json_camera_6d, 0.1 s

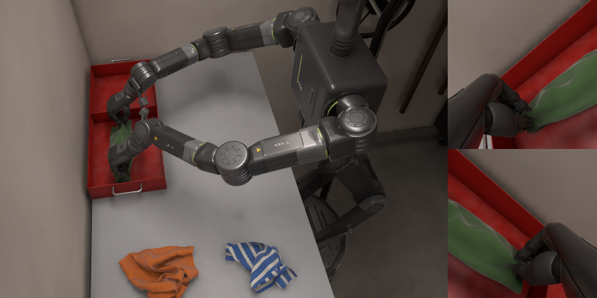R -371 -96 1562, -3 63 78, -97 18 -18, 0, tips 16 40 125, 22 52 126, 2 49 125, -13 47 121, -27 49 109. L -336 58 1440, -4 62 79, 99 -6 10, 0, tips 16 -39 125, 22 -52 126, 4 -49 126, -13 -47 122, -28 -49 109. Base. Camera 1234, 0 -62 -79
{"right": {"position": [-0.371, -0.096, 1.562], "rotation": [0.249, 0.760, -0.600, -0.968, 0.175, -0.180], "gripper": 0.000, "thumb": [0.016, 0.040, 0.125], "index": [0.022, 0.052, 0.126], "middle": [0.002, 0.049, 0.125], "ring": [-0.013, 0.047, 0.121], "little": [-0.027, 0.049, 0.109]}, "left": {"position": [-0.336, 0.058, 1.440], "rotation": [-0.107, -0.786, 0.609, 0.993, -0.059, 0.098], "gripper": 0.000, "thumb": [0.016, -0.039, 0.125], "index": [0.022, -0.052, 0.126], "middle": [0.004, -0.049, 0.126], "ring": [-0.013, -0.047, 0.122], "little": [-0.028, -0.049, 0.109]}, "base": [0.000, 0.000, 0.000]}

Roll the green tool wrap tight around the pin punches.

{"right": {"position": [-0.378, -0.102, 1.552], "rotation": [0.250, 0.758, -0.603, -0.967, 0.159, -0.201], "gripper": 0.000, "thumb": [0.021, 0.082, 0.099], "index": [0.018, 0.026, 0.113], "middle": [0.005, 0.039, 0.119], "ring": [-0.013, 0.047, 0.121], "little": [-0.027, 0.049, 0.109]}, "left": {"position": [-0.343, 0.052, 1.429], "rotation": [-0.107, -0.782, 0.614, 0.992, -0.043, 0.118], "gripper": 0.000, "thumb": [0.021, -0.082, 0.100], "index": [0.019, -0.026, 0.113], "middle": [0.005, -0.036, 0.119], "ring": [-0.013, -0.047, 0.122], "little": [-0.027, -0.049, 0.109]}, "base": [0.000, 0.000, 0.000]}
